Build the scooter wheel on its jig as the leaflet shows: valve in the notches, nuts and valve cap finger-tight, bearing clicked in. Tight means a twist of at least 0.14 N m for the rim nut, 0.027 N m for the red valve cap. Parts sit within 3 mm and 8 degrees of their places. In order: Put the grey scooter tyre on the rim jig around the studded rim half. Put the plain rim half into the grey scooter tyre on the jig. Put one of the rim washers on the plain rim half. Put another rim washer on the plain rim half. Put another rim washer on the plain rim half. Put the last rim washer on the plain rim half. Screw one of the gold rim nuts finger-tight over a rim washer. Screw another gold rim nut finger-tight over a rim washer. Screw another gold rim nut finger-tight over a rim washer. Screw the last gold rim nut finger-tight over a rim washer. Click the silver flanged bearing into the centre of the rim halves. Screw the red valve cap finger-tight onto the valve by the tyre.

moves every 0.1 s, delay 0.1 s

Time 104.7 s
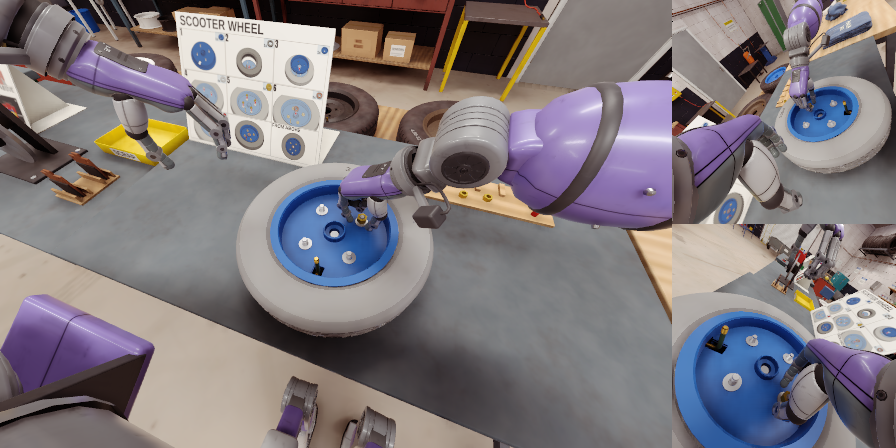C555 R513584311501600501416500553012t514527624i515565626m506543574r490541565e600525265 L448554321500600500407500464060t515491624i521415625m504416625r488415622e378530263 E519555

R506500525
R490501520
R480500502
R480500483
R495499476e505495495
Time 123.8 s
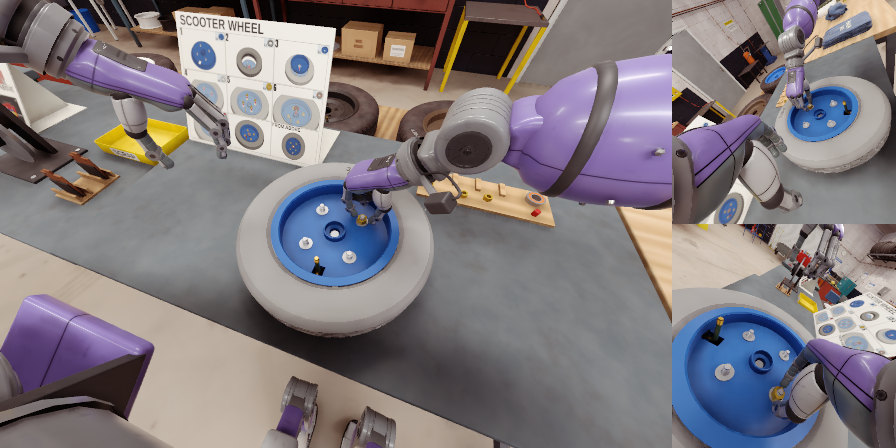C555 R514584315501600500409501542011t515528624i515565625m506544574r490540566e597519267 L448553320500600500407500464060t515491624i521415625m504416625r488415622e378530263 E519555

R499500500500480501500
hold
hold
hold
Rt500504500i500497500
Rt500505500i500496500
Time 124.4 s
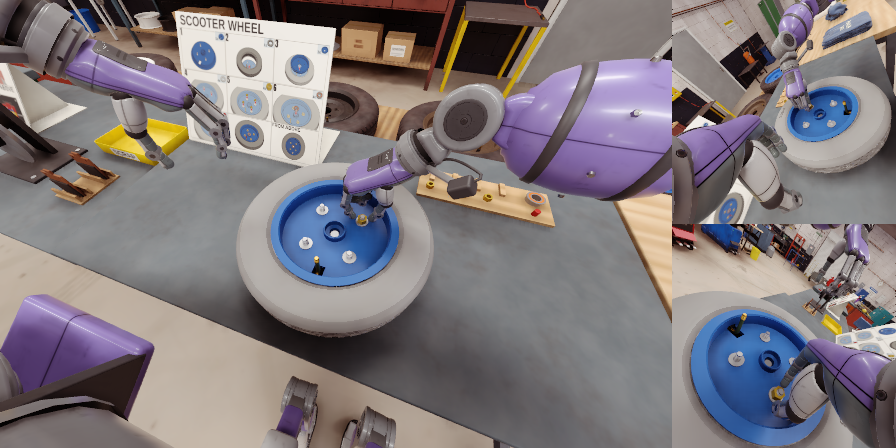C555 R514584315500600500402500518011t515528624i515565625m506544574r490540566e596525268 L448553320500600500407500464060t515491624i521415625m504416625r488415622e378530263 E519555

Rt500505500i500496500
Rt500505500i500495500
Rt500499500i500495500
Rt500503499i500498499
Rt502513496i502489496m500500498r500500498
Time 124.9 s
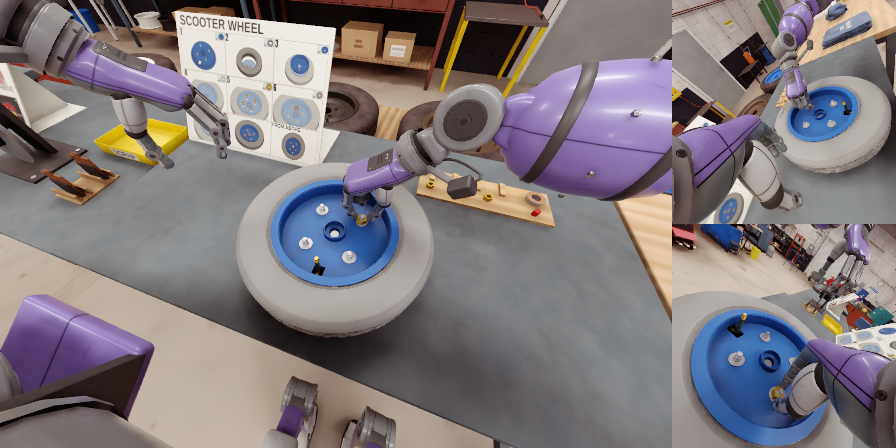C555 R514584315500600500402500518006t515531625i515561626m506544574r490540566e596525268 L448553320500600500407500464060t515491624i521415625m504416625r488415622e378530263 E519555

Rt503523492i504481492m500500497r500500497
R500500500500502500500t503526490i504477490
R500500500500507500500m500500497r500500497e500491499
R500500499500511500500i501476489m500500497r500500497
R500499498500514500500t508523491m500500497
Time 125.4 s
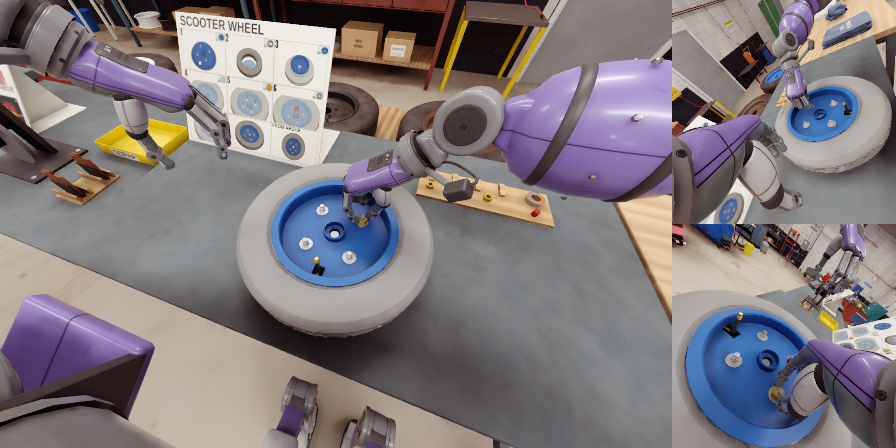C555 R514585315500600500403500525000t511536623i525558625m506544570r490540562e596524268 L448554321500600500407500464060t515491624i521415625m504416625r488415622e378530263 E519555

R500499499500515500500t511522491i497477489m500500497r500500497
R501499501500514500500t512524490i502477490m500500497
R501499501500513500500
R500499500500511500500m500500497r500501498
R499499499500508500500e499491500
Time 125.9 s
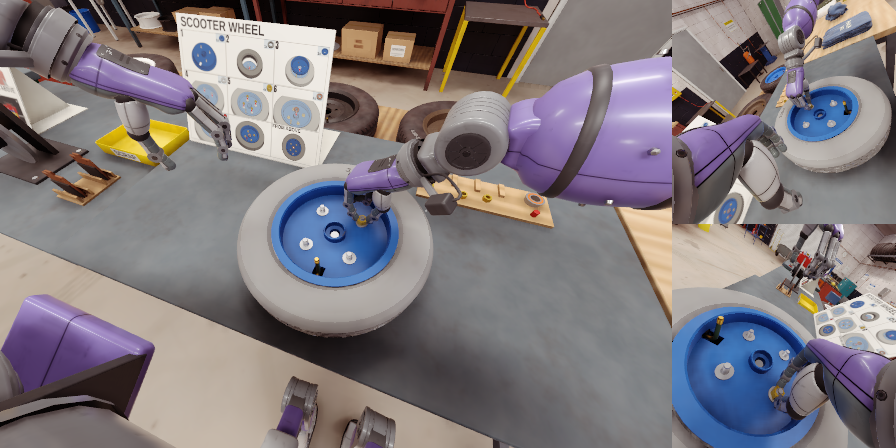C555 R514585315500600500413500549002t514535624i521559625m506544566r490540559e597518267 L448554321500600500407500464060t515491624i521415625m504416625r488415622e378530263 E519555

R498499499500507500500t508524490i499476488m500501497r500501498
R498499499500507500500
R499499499500508500500
R500500500500508500500t510526490i504479491r500501499
R500500499500508500500
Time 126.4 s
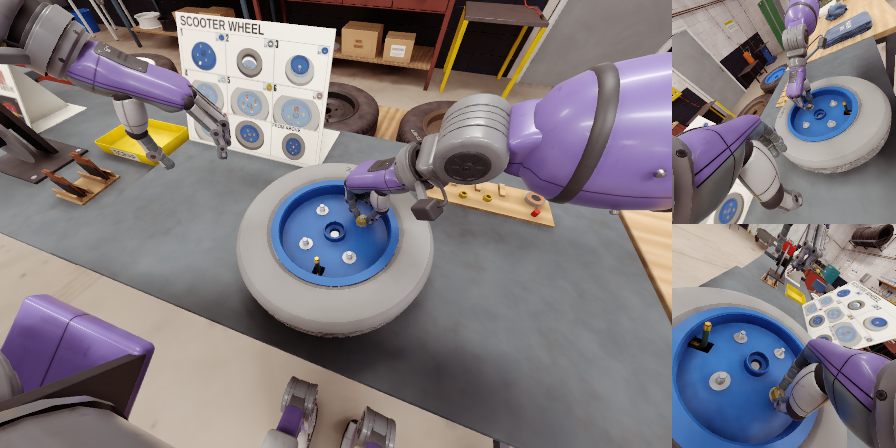C555 R514585315500600500421500561004t514533624i516559625m506545563r490542556e597515266 L448554321500600500407500464060t515491624i521415625m504416625r488415622e378530263 E519555

R499499499500507500500e498497501
R499500499500507500500i501477490
R498500499500508500500
R499500499500508500500
R497500497500507500500t508526489i504481492
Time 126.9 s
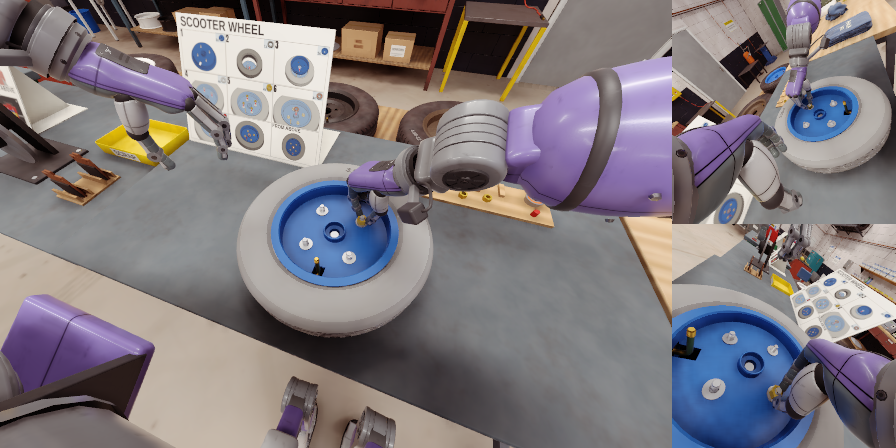C555 R515585316501600501431500572002t516534624i516557624m506545563r490543556e596515267 L448554321500600500407500464060t515491624i521415625m504416625r488415622e378530263 E519555

R496500497500507500500
R496500497499507501500
R495500496499507501500t506524490i501479490e496500503
R494500496500507500500
R494499497500507500500
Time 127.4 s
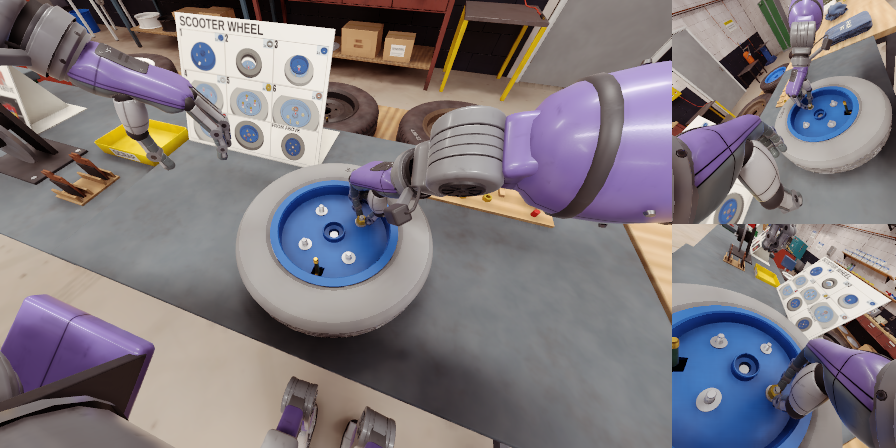C555 R515585316501600501442500582000t515535624i516557624m506545563r490543556e596515267 L448554321500600500407500464060t515491624i521415625m504416625r488415622e378530263 E519555

R495499498500506501500i503482492
hold
Rt510524490
R495499498499500500500
hold
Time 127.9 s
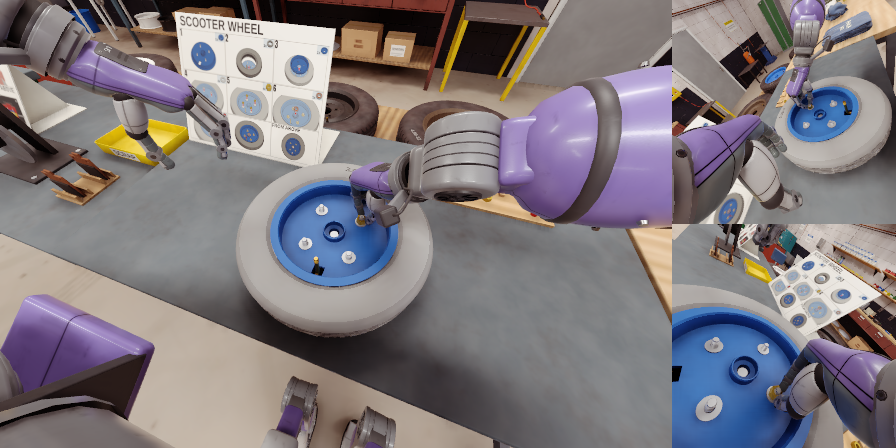C555 R515585316500600501449499586000t514535624i516556624m506545563r490543556e595516268 L448554321500600500407500464060t515491624i521415625m504416625r488415622e378530263 E519555

hold
R497500499t507516494i502488495
R498500499t502504499i501497499
R498500498t500499500i500501500
R497500497500497500500t500499500i500501500
R497500497500484500500t501498500i500501500
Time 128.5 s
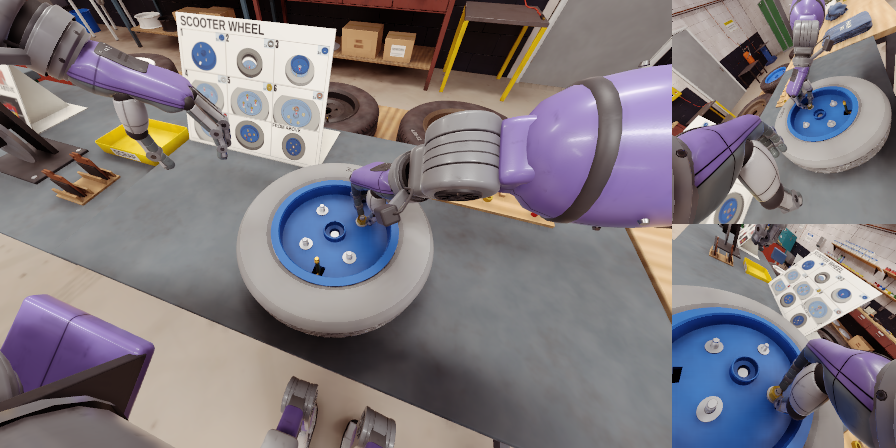C555 R515585315500600500449500586003t513533624i516558625m506545563r490543556e596516267 L448554321500600500407500464060t515491624i521415625m504416625r488415622e378530263 E519555

R498501498499470499500t502498500i500502500
R499501499499465499500t502497499i500502499
R499500500500466500500t501497500
R500499500501477501500t500498500
R500499500500491501500
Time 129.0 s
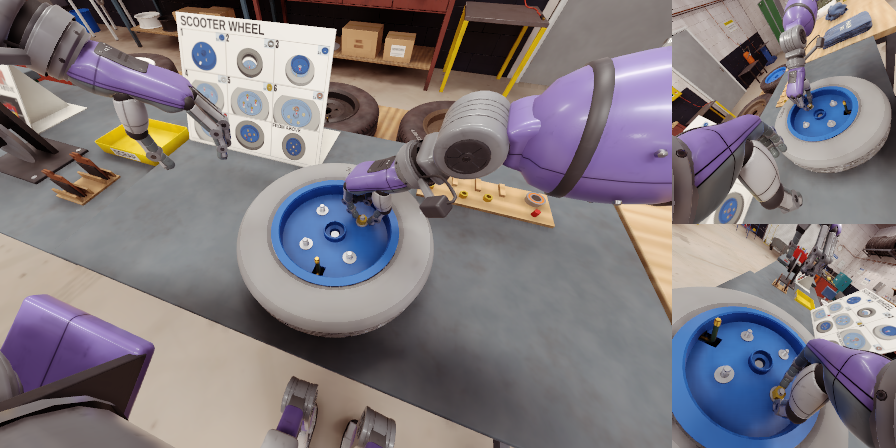C555 R514585315501600500412500548009t514530624i516562624m506545563r490543556e596514267 L448554321500600500407500464060t515491624i521415625m504416625r488415622e378530263 E519555

Rm500500501r500500501
R500500500
Ri499504501m500499506r500498505
Rt501504500i500498501m500499511r500498510
R499500499i500493501
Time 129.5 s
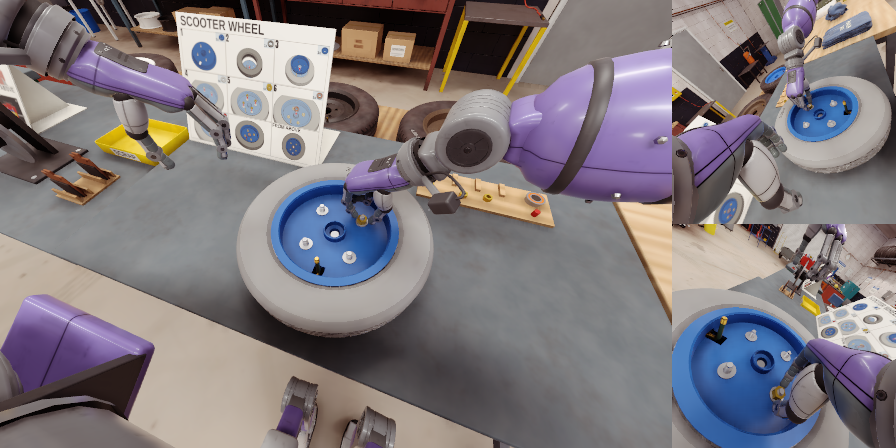C555 R514585315500600500411500545010t514529624i515565625m506544566r490541559e596516267 L448554321500600500407500464060t515491624i521415625m504416625r488415622e378530263 E519555

Ri500494501
Rt500501501i500501500
R500500500500502500500t501507498i501494497r500500499
R500500500500505500500t502516495i503484494m500500497r500500497e498492500
R499500500500507500500t503524490i504476490
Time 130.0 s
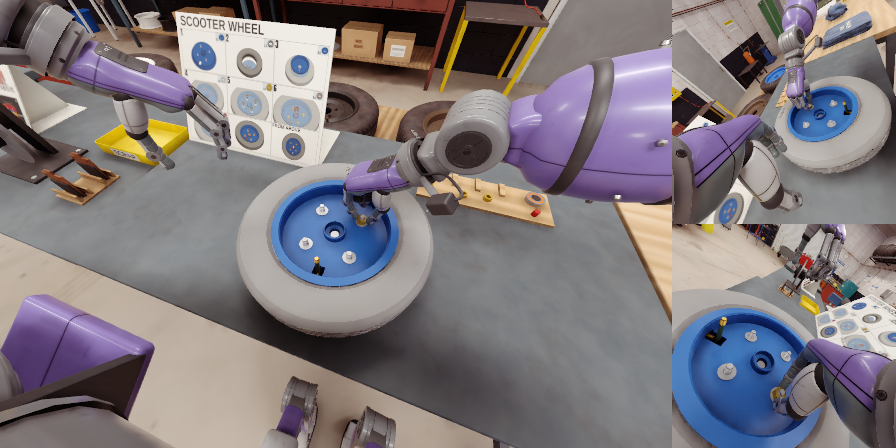C555 R514585315500600500412500547005t515533624i516561625m506544574r490541566e596516267 L448554321500600500407500464060t515491624i521415625m504416625r488415622e378530263 E519555

R499500499500508500500m500500497r500500497
R499500499500508500500t503524491i502477490m500500497r500500497
R499499499500508500500t505524491m500500497
R499499499500508500500t508523491i498478490m500500497r500500497
R501500501500508500500e499496500
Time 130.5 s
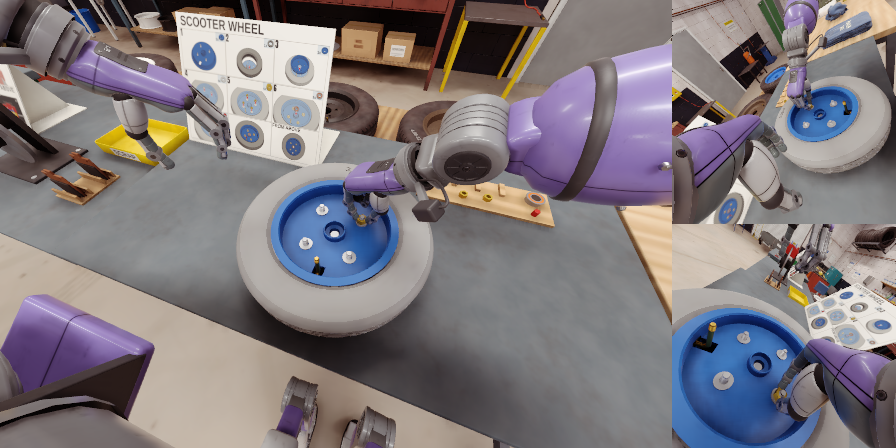C555 R514585314500600500420500559003t510534624i517559625m506544569r490541561e596512267 L448554321500600500407500464060t515491624i521415625m504416625r488415622e378530263 E519555

R501500501500506500500t510524491i504478491m500500497r500501497
hold
R501500501
Rt509525490i500478489m500500497r500501498
hold
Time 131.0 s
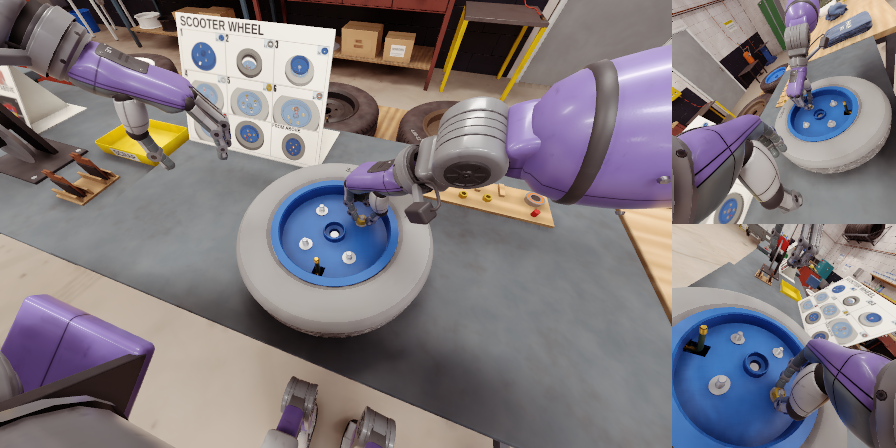C555 R514585315500600500424500565002t514534624i521558625m506544566r490542558e595511267 L448554321500600500407500464060t515491624i521415625m504416625r488415622e378530263 E519555

R499500499500502500500
R500500500500505500500
R500500500500507500500t510524490i501478490m500501499r500501499
R500500500500508500500
R500500500500506500500e498498501
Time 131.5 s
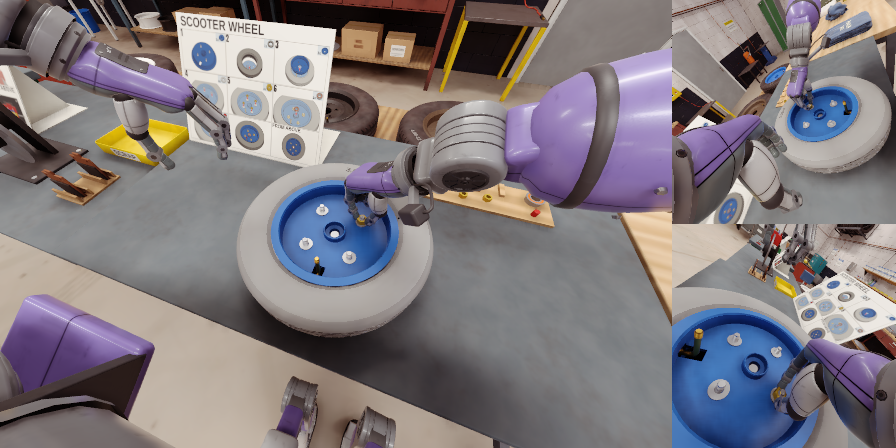C555 R514585315500600500429500570003t513533624i518559625m506545563r490543556e595512267 L448554321500600500407500464060t515491624i521415625m504416625r488415622e378530263 E519555

Rt511525490i503479491
hold
hold
R499500499500503500500i499477490
R498499499500505500500
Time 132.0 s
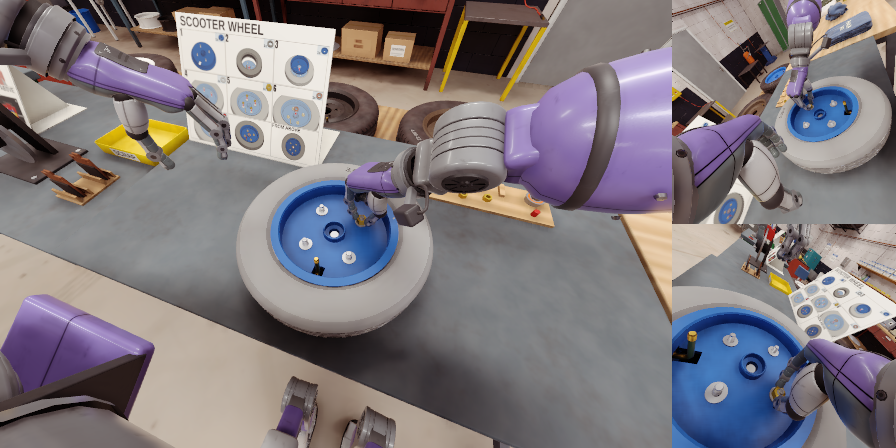C555 R514585315500600500432500573003t515534624i522559625m507545562r490543555e595511267 L448554321500600500407500464060t515491624i521415625m504416625r488415622e378530263 E519555

R498499499500506500500
R499500500500506500500t511525490i501478490
R500500500500506500500
R500499500500506500500t513525489
R500500501500504500500i503479491
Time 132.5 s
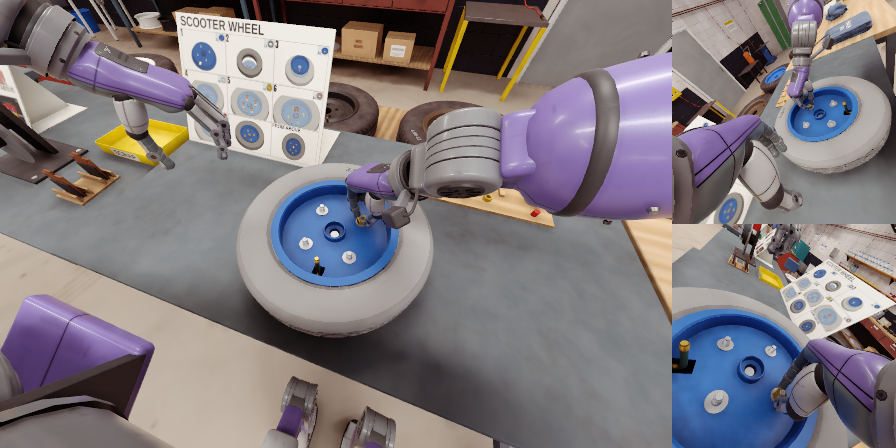C555 R514585315500600500440500580004t514533624i516559625m507545562r490543555e595512268 L448554321500600500407500464060t515491624i521415625m504416625r488415622e378530263 E519555

hold
R500499500500501500500
hold
R500500500500501500500
R500500500500503500500
R500500500500505500500
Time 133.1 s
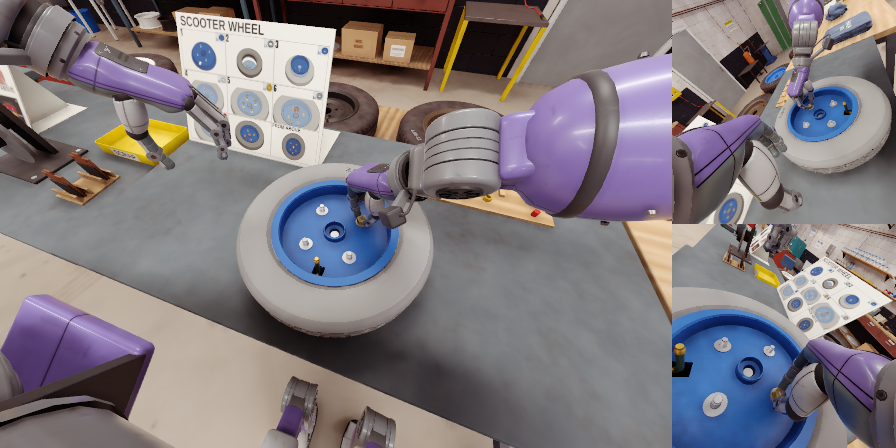C555 R514585315500600500442500582004t515533624i516559625m507545562r490543555e595513268 L448554321500600500407500464060t515491624i521415625m504416625r488415622e378530263 E519555

R499500500500506500500
R499500500500506500500
R499500500500504500500
hold
hold
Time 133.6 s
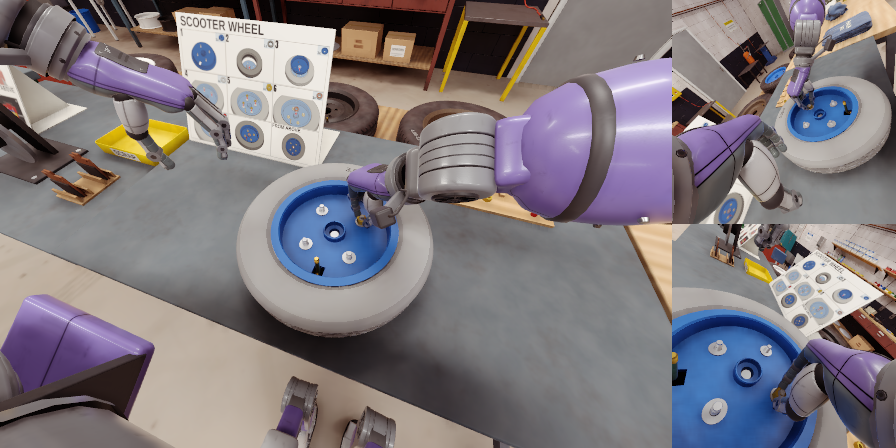C555 R514585315500600500449500586004t515532624i517559625m507545562r490543555e594514268 L448554321500600500407500464060t515491624i521415625m504416625r488415622e378530263 E519555

Rt506514496i501489496
Rt500501500i500499500
Rt500499500i500501500
R500500500t501499500i500502500
Rt502499500i500502500
Rt502498500i500503500
Rt501496500i499505500m500499504r500498504
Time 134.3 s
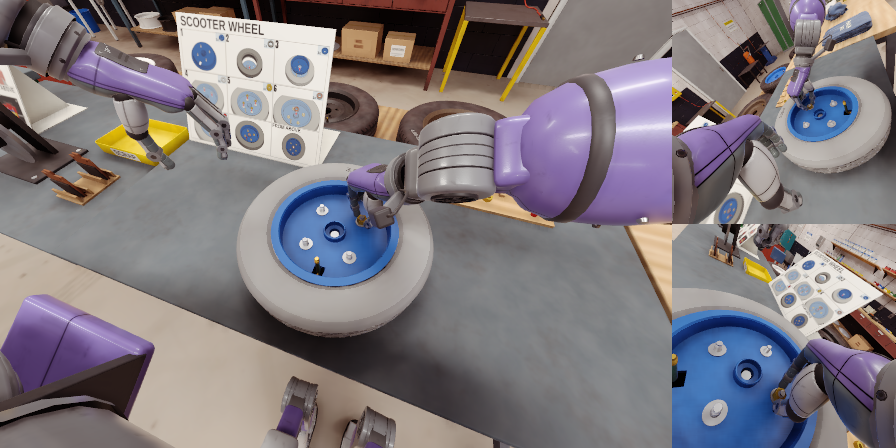C555 R514585315500600500450500586009t514529624i517561625m507545562r490543555e594514268 L448554321500600500407500464060t515491624i521415625m504416625r488415622e378530263 E519555

Rm500499506r500497506
Rt500498500m500500507r500498508
Ri499501500m500498505
R500494500t500501500m500500505r500500504
R500483500m500499504r500500503e499486497
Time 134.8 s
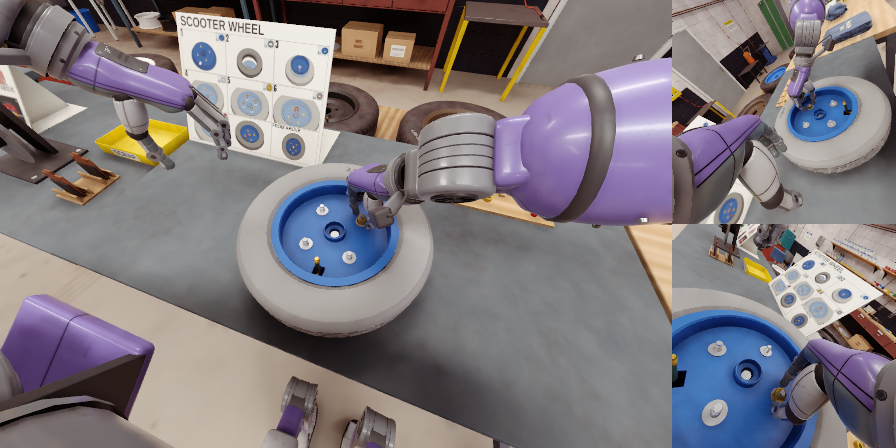C555 R514585315500600500450500586014t515526624i515566625m507543570r490541564e594514268 L448554321500600500407500464060t515491624i521415625m504416625r488415622e378530263 E519555

R502471501500501500500e501478493
R506461502m500500502e502475489
R517466507500503500500e509480484
R533481515500507500500e516491481
R545493520500509501500e519500480
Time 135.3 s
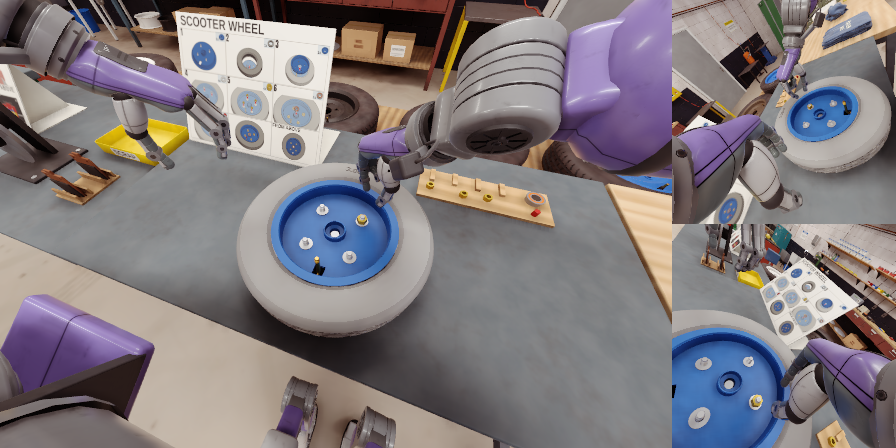C555 R519569317500600500453500588013t515527624i515566625m507543574r490541566e596503264 L448554321500600500407500464060t515491624i521415625m504416625r488415622e378530263 E519555

R548499520501509501500
R547503519501509500500
R548507520501510500500
R546510520501510500500
R546515520501510500500e509510491
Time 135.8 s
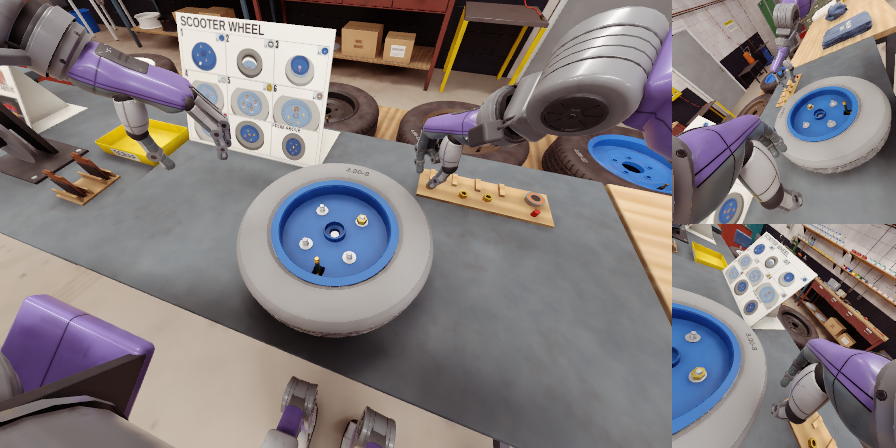C555 R545570328499600502470498595013t515527624i515566625m507543574r490541566e606507253 L448554321500600500407500464060t515491624i521415625m504416625r488415622e378530263 E519555

R544517519501509499500
R544517519501509499500
R545518519501509500500
R544518519501509500500
R536522515501507500500e502511500
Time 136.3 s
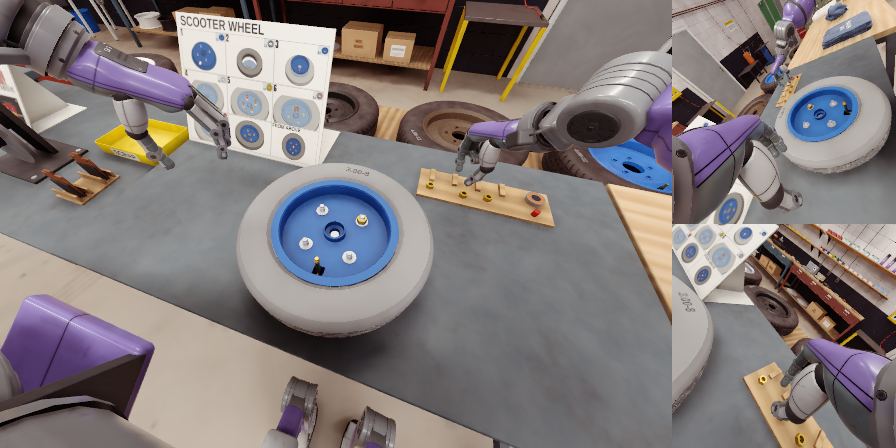C555 R570579338499600503486497599013t515527624i515566625m507543574r490541566e610513250 L448554321500600500407500464060t515491624i521415625m504416625r488415622e378530263 E519555

R523529510501505500500e500512504
R511527505
R504516502
R500504501
hold
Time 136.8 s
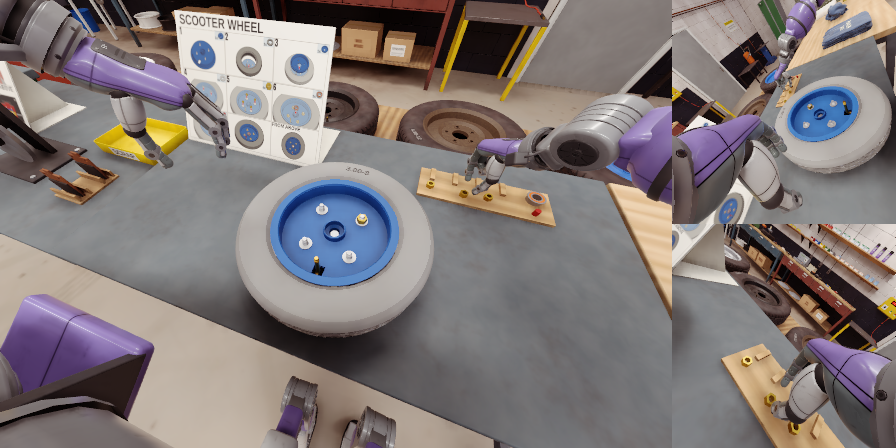C555 R579590342500600504492496600013t515527624i515566625m507543574r490541566e610519251 L448553320500600500407500464060t515491624i521415625m504416625r488415622e378530263 E519555

R500500500
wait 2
R499506501
R499512501501500500500
R500514501
R501513500
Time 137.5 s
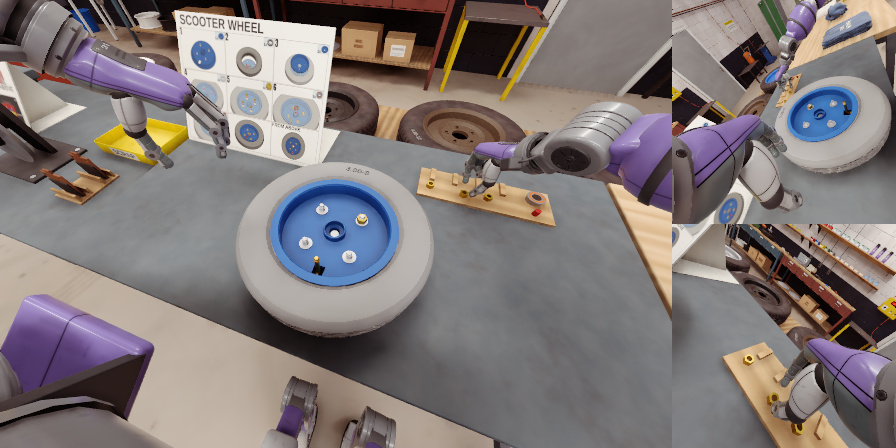C555 R578592342500600504492496600013t515527624i515566625m507543574r490541566e610520252 L448553320500600500407500464060t515491624i521415625m504416625r488415622e378530263 E519555

R500510500
R499507500
hold
R500502500
hold
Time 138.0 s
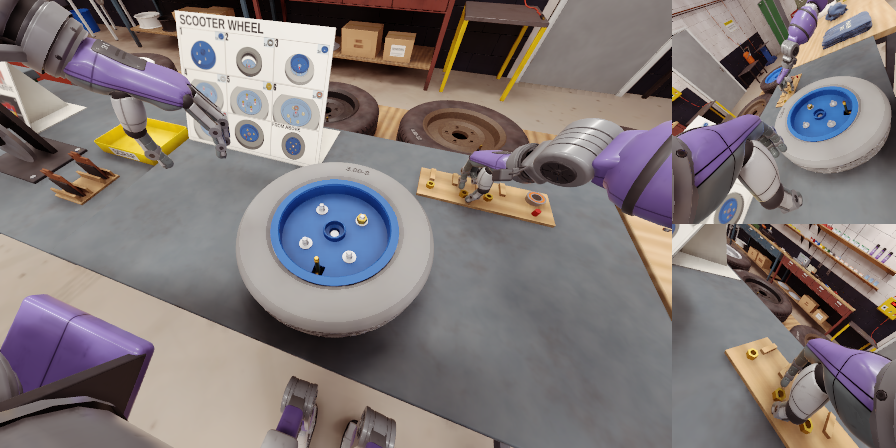C555 R578597343500600505492495600013t514527624i515566625m507543574r490541566e610523252 L448553320500600500407500464060t515491624i521415625m504416625r488415622e378530263 E519555

Rt501500500
Rt501503500i500497500
Rt500505500i500495500
Ri500495500
Rt501506500i501494500
Rt501505500i501495500
Rt501506500i501494500
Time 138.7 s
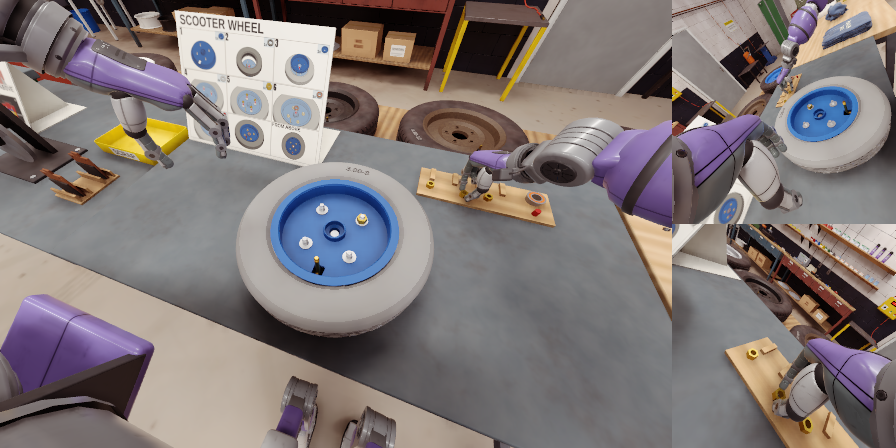C555 R578597343500600505492495600007t514530625i516560626m507543574r490541566e610523252 L448553320500600500407500464060t515491624i521415625m504416625r488415622e378530263 E519555

Rt501504499i500497499
Rt501508497i501494497m500500499r500500499
Rt501512496i501490496m500500497r500500497
Rt502513496i502489496
R500501500t501512497m500500497r500500497
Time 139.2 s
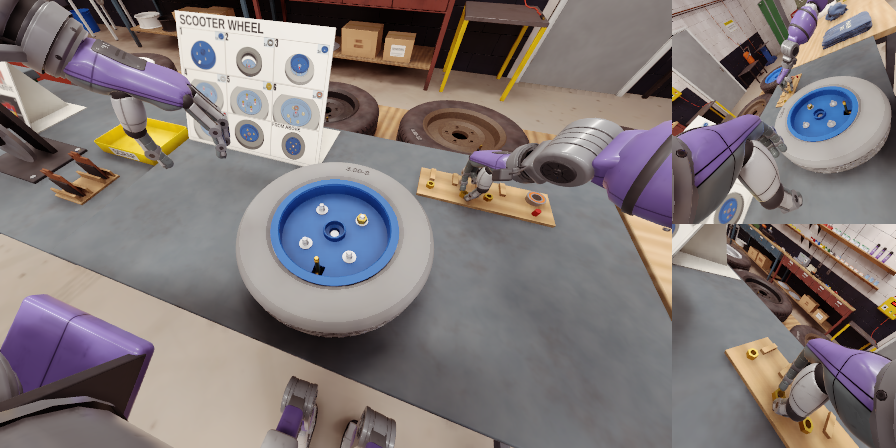C555 R578597343500600505492495600005t515531624i516558625m507543572r490541564e610523252 L448553320500600500407500464060t515491624i521415625m504416625r488415622e378530263 E519555

R500496500m500500497r500500497
R500489500m500500497
R500478500500499500500m500500497r500500497e501485496
R496469498500497500500
R483467493500491500500m500500497r500501497
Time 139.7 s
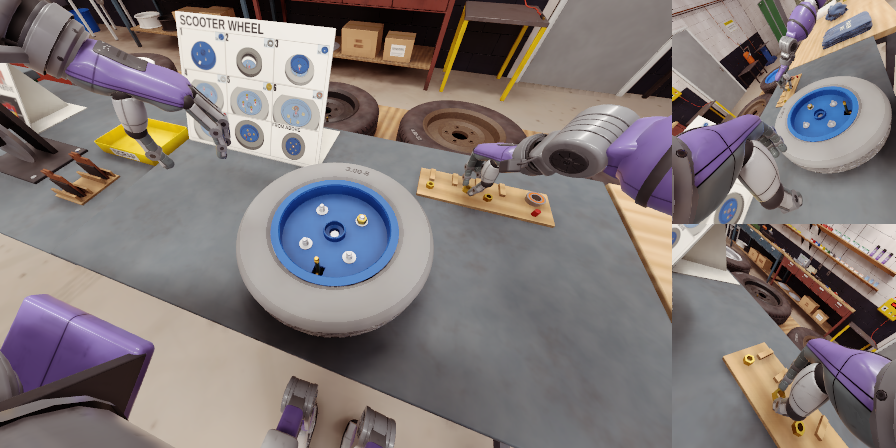C555 R578591343500600505491495599004t515531624i516558625m507543568r490541560e610521252 L448554321500600500407500464060t515491624i521415625m504416625r488415622e378530263 E519555

R470473486500484500500
R462476482500479500500t502512497m500500497r500501498
R458478481499477500500
R456479481499476500500m500501498r500501498
R455480481500476500500e495491505
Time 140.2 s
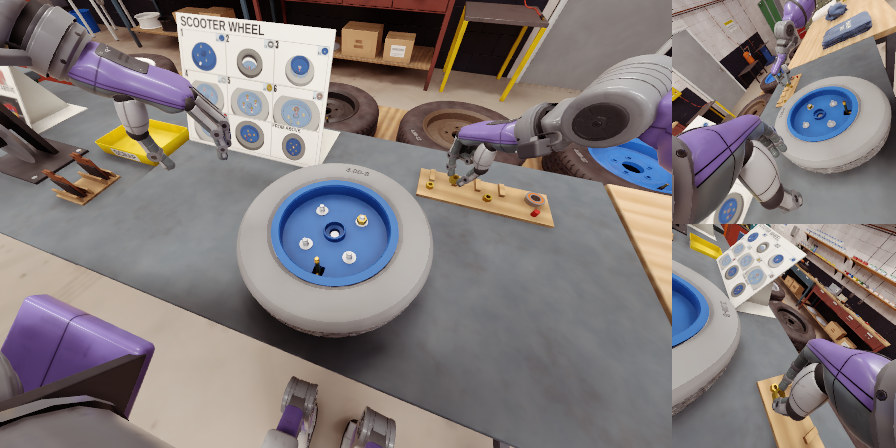C555 R560576334498600504458495591004t515532624i516559625m507543564r490542557e611514249 L448554321500600500407500464060t515491624i521415625m504416625r488415622e378530263 E519555

R455482480500476500500
R454484479499475500500
R453490479499474500500
R452496479499474501500
R452499479500474501500e485503520
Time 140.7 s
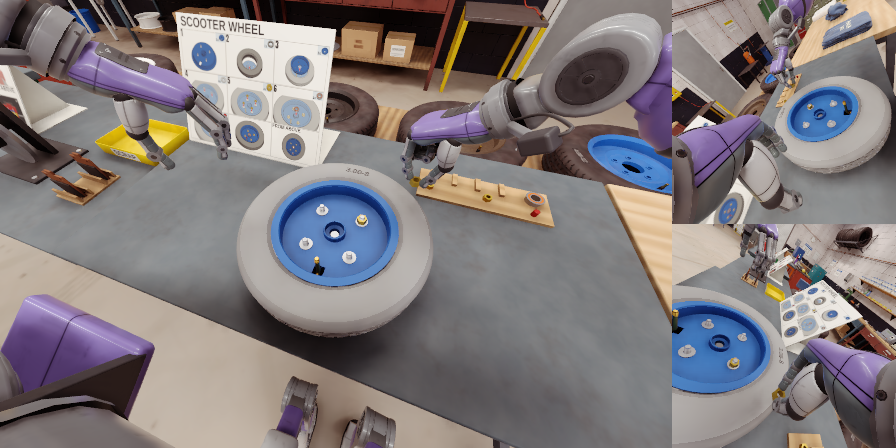C555 R534568323497600503421496562005t515532624i516559625m507544563r490543556e607512254 L448554321500600500407500464060t515491624i521415625m504416625r488415622e378530263 E519555

R452500479500474500500e483505522
R451500478500474500500e479508525
R451500479499474500500e475509527
R452501479499474500500e472509527
R452501479500474501500e468509527
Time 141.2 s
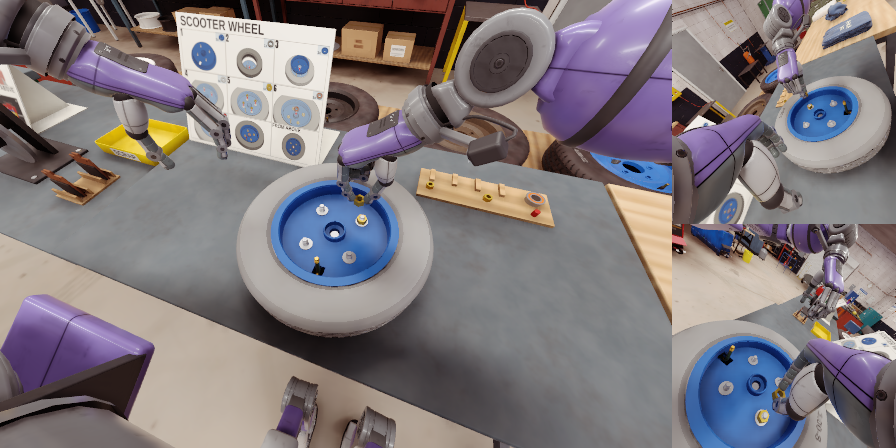C555 R508568312497600501402496517005t515532624i516559625m507544563r490543556e596515267 L448554321500600500407500464060t515491624i521415625m504416625r488415622e378530263 E519555

R454503479500475501500e466508525
R458508481500477500500
R472520488500485500500
R487531495
R498524499500499501500
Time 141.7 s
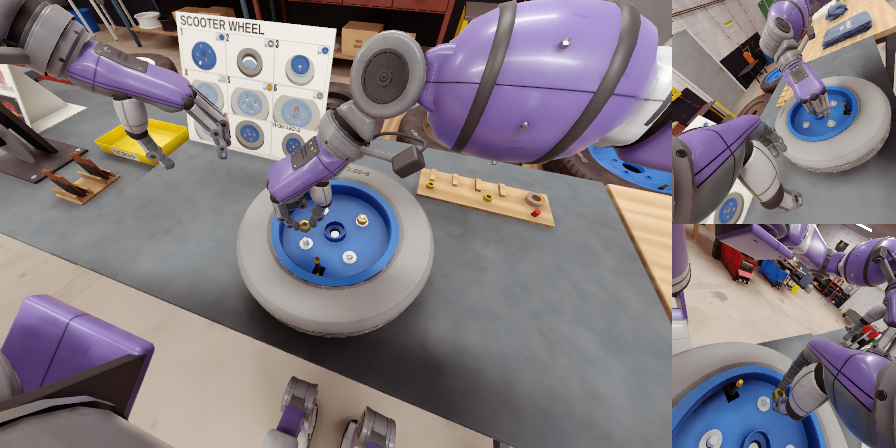C555 R488575303496600500402496479005t515532624i516559625m507544563r490543556e580521279 L448554321500600500407500464060t515491624i521415625m504416625r488415622e378530263 E519555

R500511499
R500503500500500500500
hold
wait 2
R500501500
R500502499
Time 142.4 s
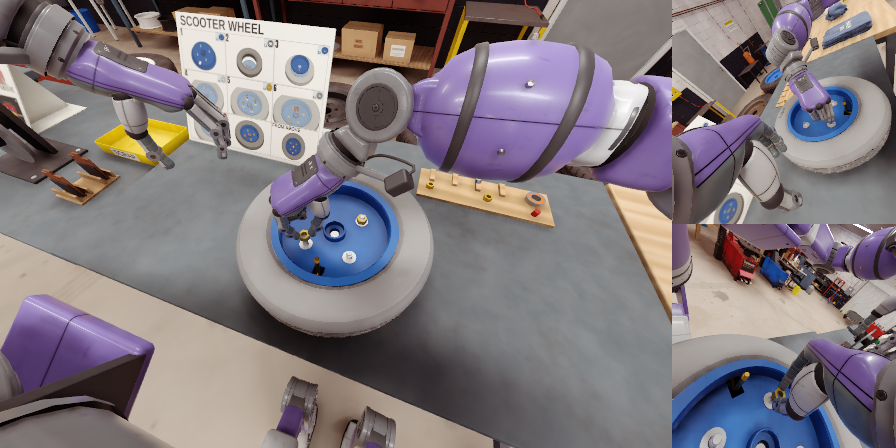C555 R488579302496600499402496479005t515532624i516559625m507544563r490543556e579525280 L448554321500600500407500464060t515491624i521415625m504416625r488415622e378530263 E519555

R500504499
R500504500
R500505500
R500505500
R500506500
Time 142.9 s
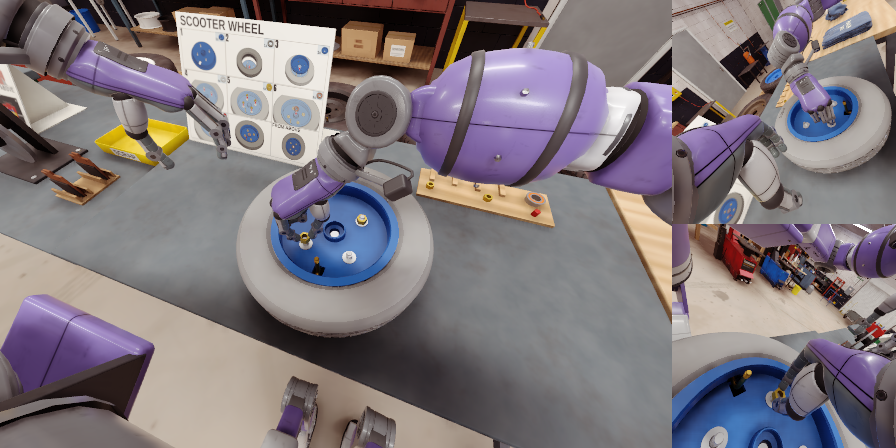C555 R488581302496600499402496479005t515532624i516559625m507544563r490543556e579526280 L448554321500600500407500464060t515491624i521415625m504416625r488415622e378530263 E519555

R500505500500502500500
R500503500500514500500e505485497
R500502501500528499500e506464495
R500502501500534500500
R501501500500532500500
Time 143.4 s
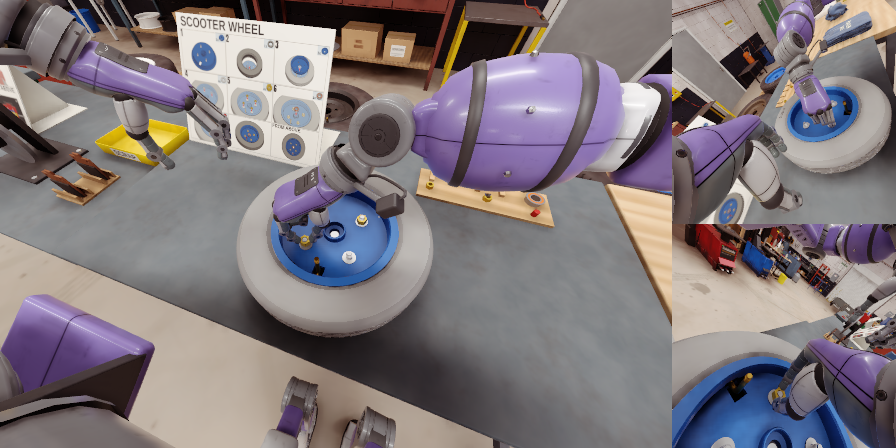C555 R487583302497600500400497500005t515532624i516558625m507544563r490543556e580520279 L448554321500600500407500464060t515491624i521415625m504416625r488415622e378530263 E519555

R501501499500528500500e500479496
R500502499500527500500e504509500
R500501500500524501500e507525501 Le500499500
R500501501500515501500
hold
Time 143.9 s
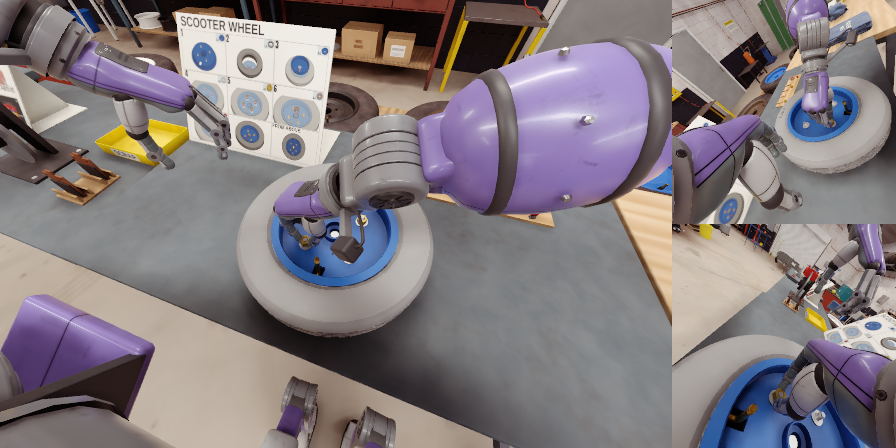C555 R488583302497600502413496550005t514532624i516559625m507544563r490543556e581514277 L448554321500600500407500464060t515491624i521415625m504416625r488415622e378530263 E519555

hold
Rt503511497i501491497m500501499
Rt501505499i500496499
Rt500499500i500501500m500499500
Rt500499500m500499501
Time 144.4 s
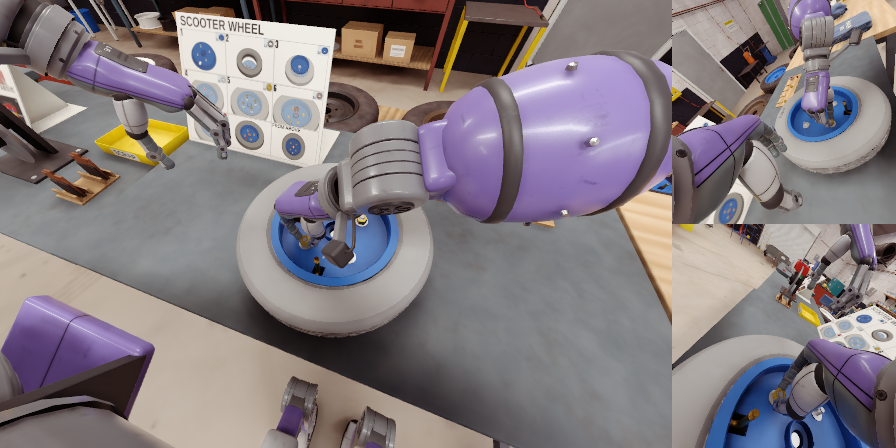C555 R488583302496600502416496554005t514532624i516559625m507545563r490543556e582516277 L448554321500600500407500464060t515491624i521415625m504416625r488415622e378530263 E519555

Rt500499500i500502500
Rt500498500i500502500
Rt500497500i500503500
hold
Rt501499500i500503500m500500502r500499503
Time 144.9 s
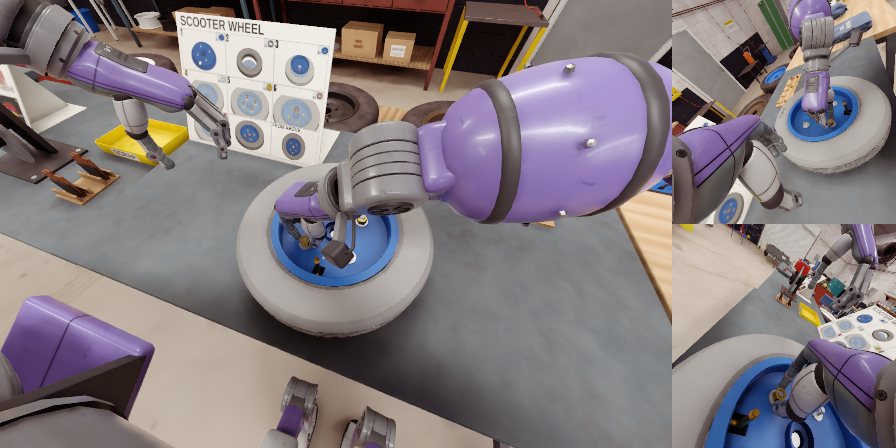C555 R488584302497600502416496554010t514528625i516562625m507544564r490543556e582516278 L448554321500600500407500464060t515491624i521415625m504416625r488415622e378530263 E519555

Ri499502500m500500504r500499505
Rt501501500m499500506r500499505
R501501493499500499500i499501500m499500503r500499506
R503503484498500497500m500500502r500499505
R508502494498500497500m500500502r500499504
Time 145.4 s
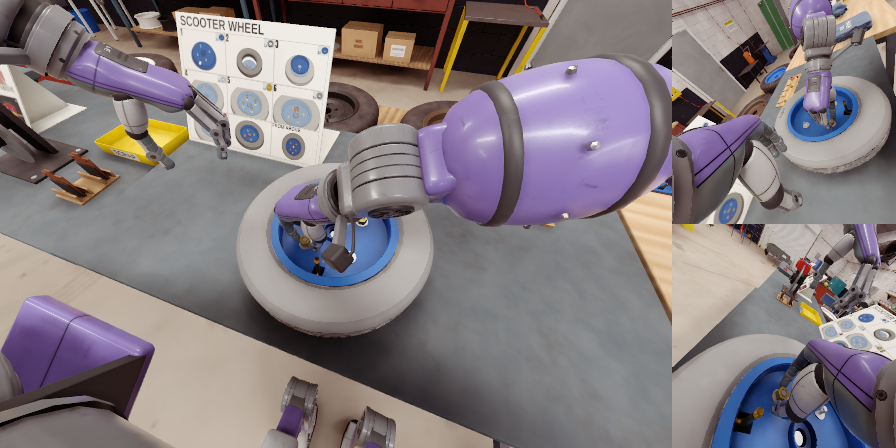C555 R488584300498600501416498554012t514528625i515565625m506544569r490541563e582516277 L448554321500600500407500464060t515491624i521415625m504416625r488415622e378530263 E519555

R513501514
R507501524m500500502
R492501521i500494499m500500502
R481500504m500500502
R480499485i500499500m500500502r500500501
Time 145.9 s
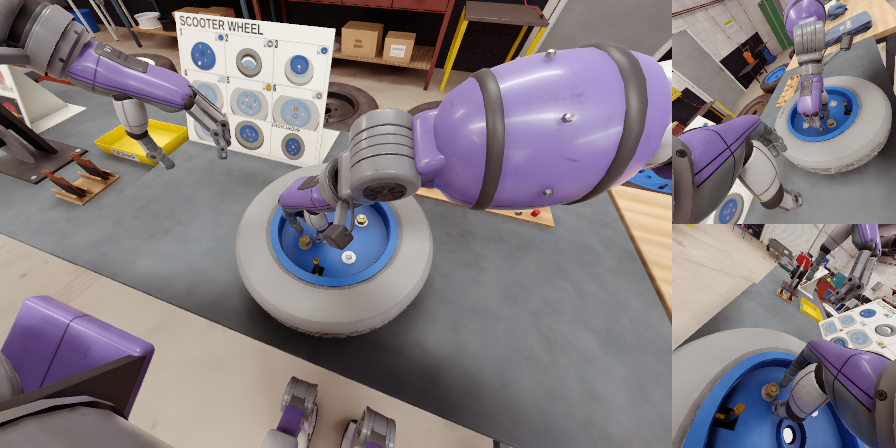C555 R488585306500600499416500554012t515528625i515566625m506544572r490540565e580515278 L448554321500600500407500464060t515491624i521415625m504416625r488415622e378530263 E519555

R493499477m500500502e497498501
R509500478t508505499
R519500496t505505499
R520500515t501502500
R507500524
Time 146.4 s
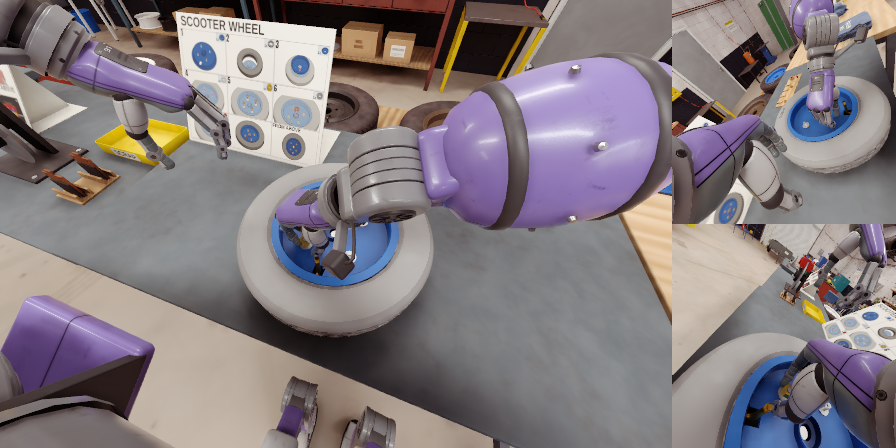C555 R489584299499600500415500553013t516528624i516569626m507544574r490540566e582515278 L448554321500600500407500464060t515491624i521415625m504416625r488415622e378530263 E519555

R492501522t499500500
R481500504
R481500484e485498507
R493500476
R509499478t509505500
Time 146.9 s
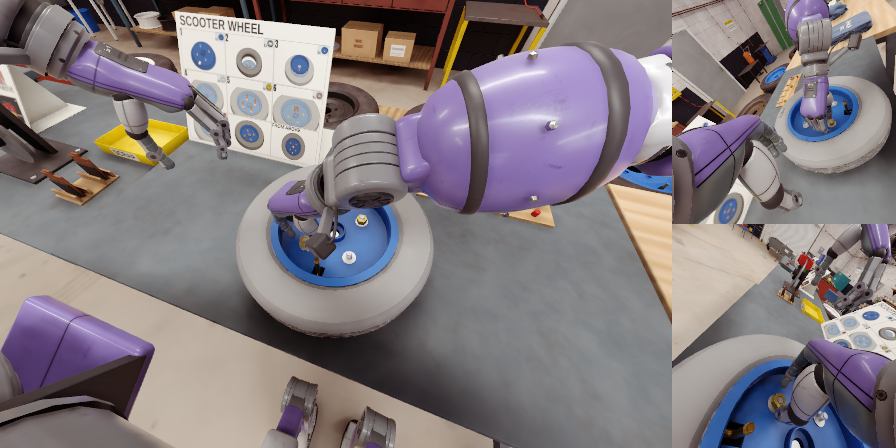C555 R485585302500600500416500554017t509523625i515565626m507544574r490540566e577515279 L448554320500600500407500464060t515491624i521415625m504416625r488415622e378530263 E519555

R519499496
R520500516t501501500
R507501524
R491501521t499500500
R481500503e482498509
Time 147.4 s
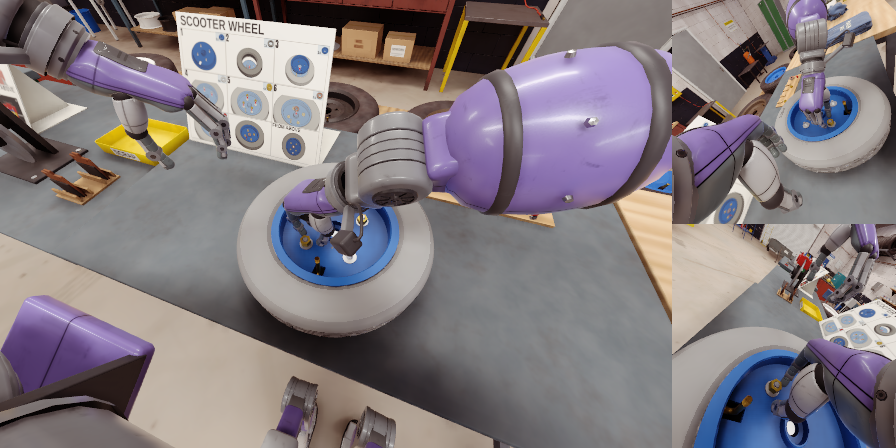C555 R490584305500600500416500554012t516528624i515566626m507544574r490540566e582514277 L448554321500600500407500464060t515491624i521415625m504416625r488415622e378530263 E519555

R480500484
R493500476
R508500477t508505500
R519500496t505506499
R520500516t501501500
